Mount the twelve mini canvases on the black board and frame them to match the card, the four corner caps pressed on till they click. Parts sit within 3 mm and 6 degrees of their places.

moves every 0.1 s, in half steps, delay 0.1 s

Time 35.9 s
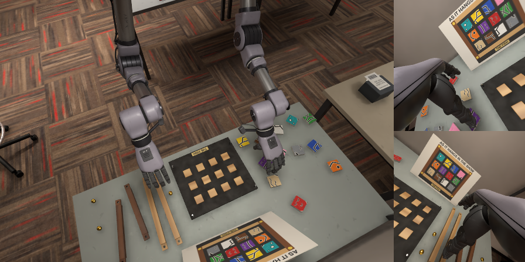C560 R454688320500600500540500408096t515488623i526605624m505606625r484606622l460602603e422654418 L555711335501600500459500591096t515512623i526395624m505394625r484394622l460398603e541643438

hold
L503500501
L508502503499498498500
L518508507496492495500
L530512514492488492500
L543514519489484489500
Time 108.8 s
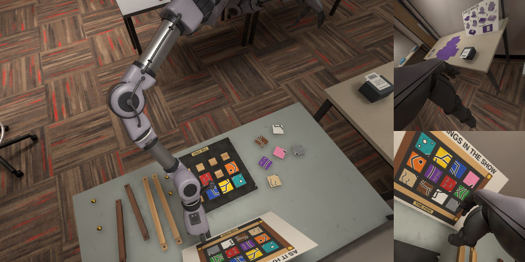C560 R493718275500600500527500404058t515510624i524583625m505583625r489540566l473538559e442618344 L629679505500600500402500521096t515512623i526395624m505394625r484394622l460398603e542670541

R565516540
R589524556500502500500
R606528566
R616528568500502500500
R616528568
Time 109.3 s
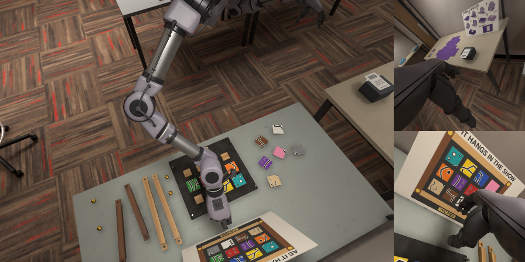C560 R514723288500600500526500403062t515509624i524585625m505585625r489540566l473538559e445638354 L629679505500600500402500521096t515512623i526395624m505394625r484394622l460398603e542671541

R619530571
R619530571500502500500
R619530571
R619530571
R617530572500502500500
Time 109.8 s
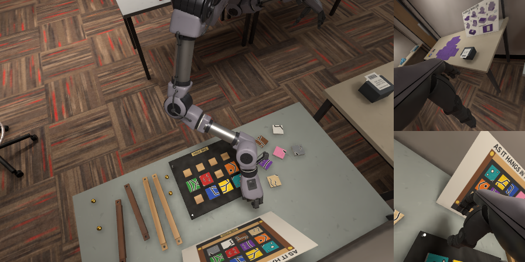C560 R547731307500600500525500403062t515509624i524585625m505585625r489540566l473538559e472667376 L629679505500600500402500521096t515512623i526395624m505394625r484394622l460398603e542671541

R617530570
R605532562
R582534550
R550532531
R523524514
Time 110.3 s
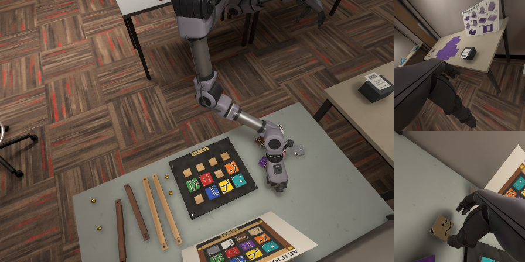C560 R574740324500600500524500403062t515509624i524585625m505585625r489540566l473538559e501673392 L629679505500600500402500521096t515512623i526395624m505394625r484394622l460398603e542671541

R506512504
R501504502
hold
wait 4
R498500501
hold
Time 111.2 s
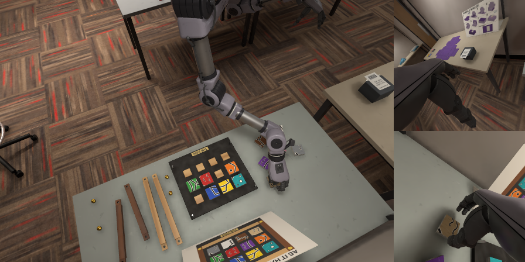C560 R576743325500600500524500403062t515509624i524585625m505585625r489540566l473538559e505673393 L629679505500600500402500521096t515512623i526395624m505394625r484394622l460398603e542670541

hold
hold
R502508499500502500500
R502520499500504500500
R503532501500504500500
R503540501500504500500t500502500i500498500m500498500
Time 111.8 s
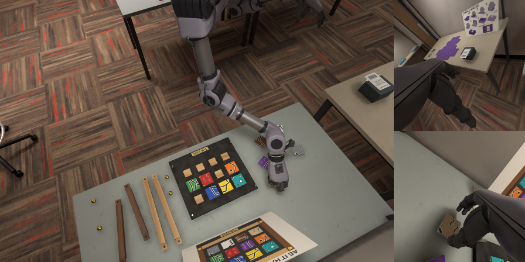C560 R576745325500600500522500403062t515509624i524585625m505585625r489540566l473538559e506673393 L629679505500600500402500521096t515512623i526395624m505394625r484394622l460398603e542670541

R500536500t500506500i499494500m500495500
R500524500t500509500i499491500m500491500
R500512500t500511500i499489500m500489500
Rt500501500i500499500m500499500
Rt501507499i500498500m500499499r500500499l500500499
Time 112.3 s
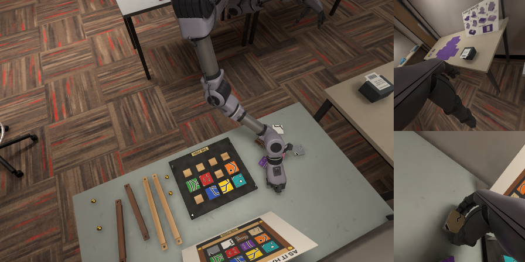C560 R576752325500600500521500402049t515514625i523578625m505578626r489540566l473538559e510672392 L629679505500600500402500521096t515512623i526395624m505394625r484394622l460398603e542670541

Rt502515498i500496499m500496498r500500497l500500497
Rt502517497i499493499m500493498
Rt501518497i499490499m500490498r500500497
R500498500r500500497l500500498
R500490500i499489499l500500498
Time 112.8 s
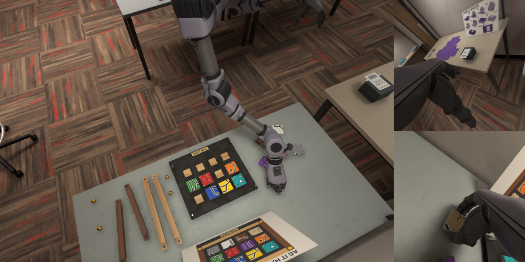C560 R576752325500600500521500402047t515516624i523578625m505579625r489540562l473538556e510672392 L629679505500600500402500521096t515512623i526395624m505394625r484394622l460398603e542670541

R498480501500498500500r500500497l500500498
R494458500498490501500r500501497l500501498
R485442506498478501500
R473446514500456500500r500501497l500501498
R461464521502436499500
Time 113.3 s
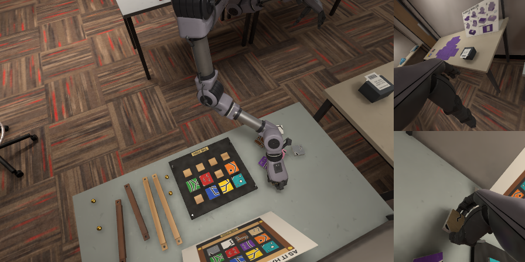C560 R573741327500600500538500408047t514516624i523578626m505578625r488541558l473539553e498674394 L629679505500600500402500521096t515512623i526395624m505394625r484394622l460398603e542670541

R453480527502420499500
R449494528500412500500r500501499l500501498
R449500528500410500500
R449500528502410499500
R449500528502412499500
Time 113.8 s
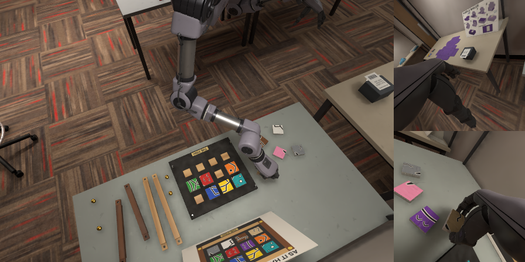C560 R561739334499600499590500455047t514516624i523578626m505578625r488542556l472540551e476672389 L629679505500600500402500521096t515512623i526395624m505394625r484394622l460398603e542670541

R446500527502412499500
R448500526504412500500
R446500527504408500500
R447500529502406499500
R445500530503404501500
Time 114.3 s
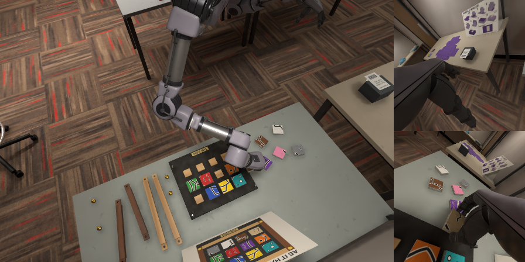C560 R547739342500600499592501539047t514516624i523578626m505578625r488542556l472540551e462661372 L629679505500600500402500521096t515512623i526395624m505394625r484394622l460398603e542670541

R445500530503406501500
R444500528503404501500
R443500530503404503500
R443500530503402503500
R443502530501404502500
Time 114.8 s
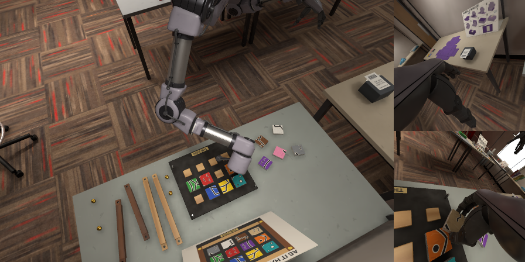C560 R532738350501600499525500597047t514516624i523578626m505578625r488542556l472540551e466660367 L629679505500600500402500521096t515512623i526395624m505394625r484394622l460398603e542670541

R449504528501414502500
R459510522502430504500
R474518515500452504500
R486522508499474503500
R493520503499490503500
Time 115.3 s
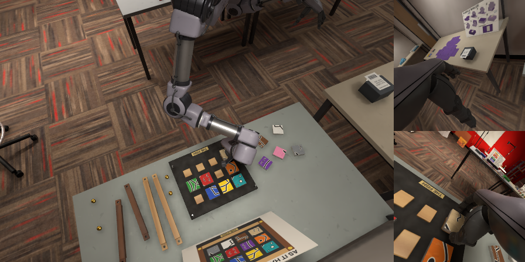C560 R521742357501600500461500592047t514516624i523578626m505578625r488542556l472540551e472667378 L629679505500600500402500521096t515512623i526395624m505394625r484394622l460398603e542671541

R497512499
hold
hold
hold
R500506500
R499510498500502500500
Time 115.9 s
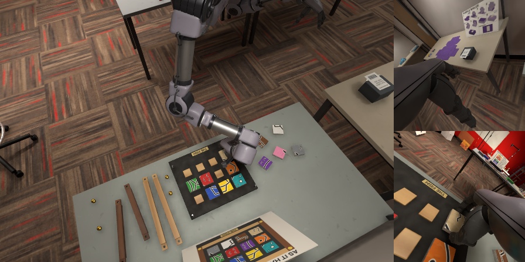C560 R520743357500600500460500592047t514516624i523578626m505578625r488542556l472540551e473668379 L629679505500600500402500521096t515512623i526395624m505394625r484394622l460398603e542670541

R499516498500504500500
R499520498
R500518500
R500512500t502513498i499493499m500494499r500501500
R500508500t501504500i500498500m500498500r500501500
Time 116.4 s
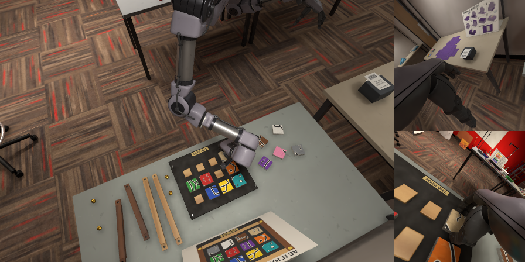C560 R520747356500600500462500592047t514516624i523578626m505578625r488542556l472540551e475669379 L629679505500600500402500521096t515512623i526395624m505394625r484394622l460398603e542670541

R500506500t500499500i500501500m500501500r500499500
Rr500499500
Ri500501500m500501500
Rt500499500i500501500m500501500
Rt500498500i500502500m500502500
R500498500
R500490500t500498500
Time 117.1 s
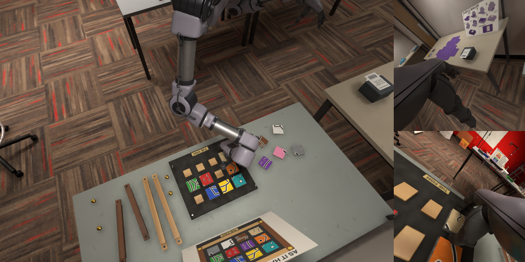C560 R520749356500600500462500592052t515514624i523580626m505581625r488542556l472540551e476669380 L629679505500600500402500521096t515512623i526395624m505394625r484394622l460398603e542670541

R500480500500502500500m500499500
R506462500500504500500m500499500r500499503l500499503
R518452501500510500500t500498500i500502500m500501500r500499505l500499504
R545464503502524499500t500496500i500504500m500505500r500500506l500499504
R572484506502540499500r500499506l500499505
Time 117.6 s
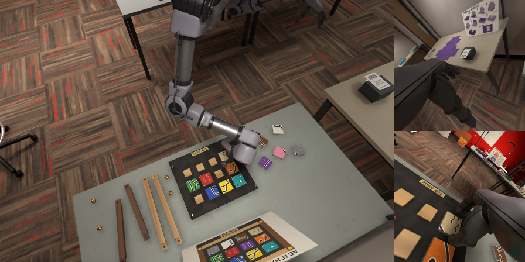C560 R522741356500600499466501594054t515512624i524581626m505581625r488541558l473539553e472667377 L629679505500600500402500521096t515512623i526395624m505394625r484394622l460398603e542670541

R602494509500558500500m500503500r500499505l500499505
R619498510500568500500i500501500
R627500512502570499500r500500502
R633500511499574498500
R631498512499574498500
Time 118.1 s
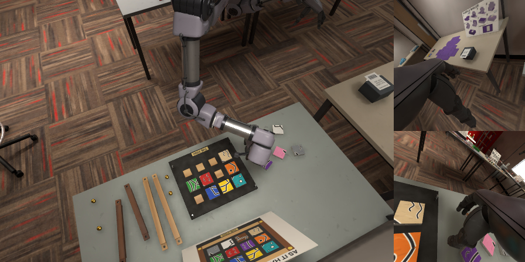C560 R554739359499600500526500597062t514508624i524585626m505585625r489540566l473538559e489670378 L629679505500600500402500521096t515512623i526395624m505394625r484394622l460398603e542671541

R629498513499574498500
R627500512499574498500
R628502511497572499500
R629500513497572499500
R625500512497570497500
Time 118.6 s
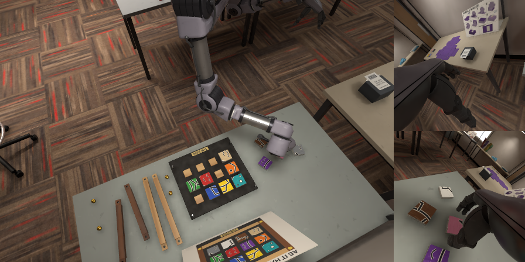C560 R586739362499600501578500562062t514508624i524585626m505585625r489540566l473538559e504671387 L629679505500600500402500521096t515512623i526395624m505394625r484394622l460398603e542671541

R606508509497562499500
R586514507497550499500
R556516504497532497500
R528516504497514499500
R507512501497504499500
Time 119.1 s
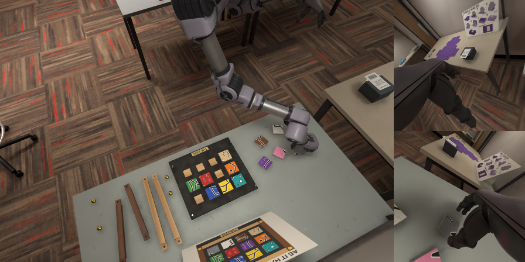C560 R612741364500600501599500516062t514508624i524585626m505585625r489540566l473538559e523668397 L630679505500600500402500521096t515512623i526395624m505394625r484394622l460398603e542671541

R503504501497502499500
R498502501
hold
R499502498
R499510498
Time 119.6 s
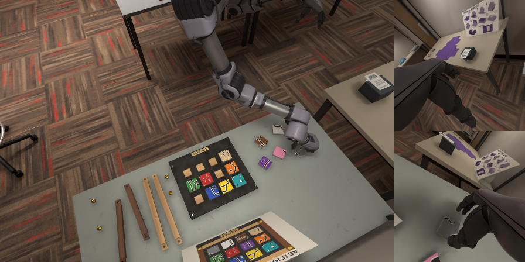C560 R613743364500600500599500513062t514508624i524585626m505585625r489540566l473538559e524668398 L629679505500600500402500521096t515512623i526395624m505394625r484394622l460398603e542670541

R499520498
R499532498
R498540501t501502500i500499500m500498500
R500536500t501506500i500495500m500495500
R500524500t500509500i499492500m500491500
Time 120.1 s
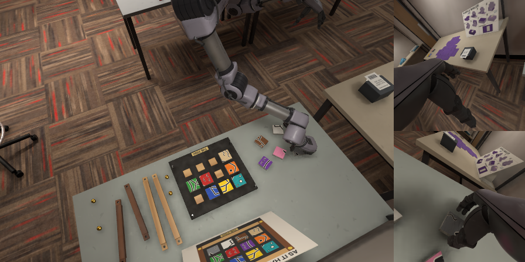C560 R613749364500600500599500514062t515508624i524585626m505585625r489540566l473538559e527666396 L629679505500600500402500521096t515512623i526395624m505394625r484394622l460398603e542670541

R500512500t500511500i499490500m500490500
Rt500501500i500499500m500499500
Rt501506499i500498499m500498499r500500499l500500499
Rt501514498i500496499m500496498r500500497l500500497
Rt501517497i499492499m500492498
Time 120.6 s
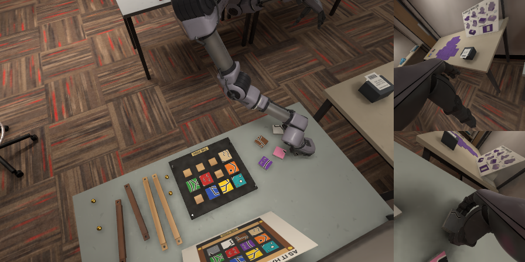C560 R613753364500600500599500514049t515515624i523579625m505579625r489540565l473538559e529665395 L629679505500600500402500521096t515512623i526395624m505394625r484394622l460398603e542670541

Rr500500497
Rt501517497i499490499m500490498r500500497l500500498
Rl500500498
R500494500r500500497l500500498
R500486500r500501497l500501498
R493468499498498501500
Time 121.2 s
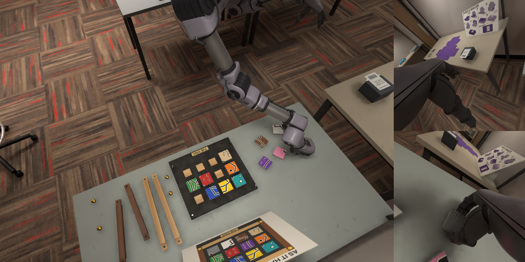C560 R613752364500600500599500514047t515516624i523578625m505578625r489540560l473538555e529665395 L629679505500600500402500521096t515512623i526395624m505394625r484394622l460398603e542670541

R478444494m500491498r500501497l500501498
R448442490500496500500
R412458483
R386476477503494501500r500501499l500501499
R368490471503492501500
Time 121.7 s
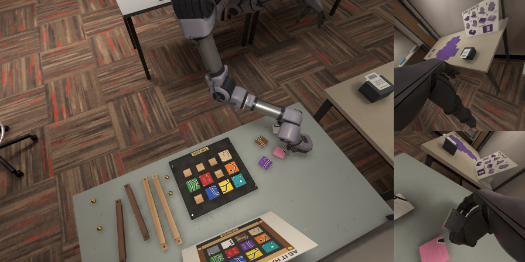C560 R602740362500600499599500516047t515516624i523578625m505578625r488542556l473539552e512672398 L629679505500600500402500521096t515512623i526395624m505394625r484394622l460398603e542670541

R359498469500492500500
R358502471500492500500
R360502472502490499500
R361500470503490501500
R359500469501492502500
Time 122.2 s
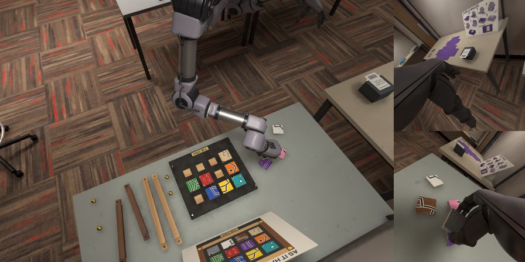C560 R564739354501600499597500523047t515516624i523578625m505578625r488543556l472540551e474671387 L629679505500600500402500521096t515512623i526395624m505394625r484394622l460398603e542670542

R361502470500492500500
R364502471502492499500
R361500470502492499500
R364500471502492499500
R372500474501492502500
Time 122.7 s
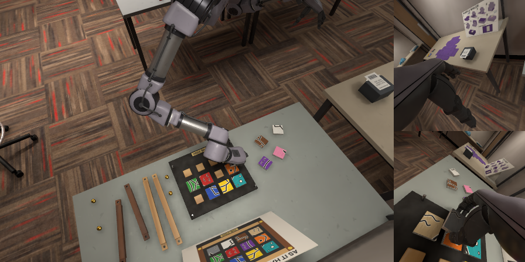C560 R525739346501600499595500531047t515516624i523578625m505578625r488543556l472540551e442646367 L629679505500600500402500521096t515512623i526395624m505394625r484394622l460398603e542670542

R376500474501494502500
R386502477503494501500
R393502478503494501500
R393500478503494501500
R404502480502494499500
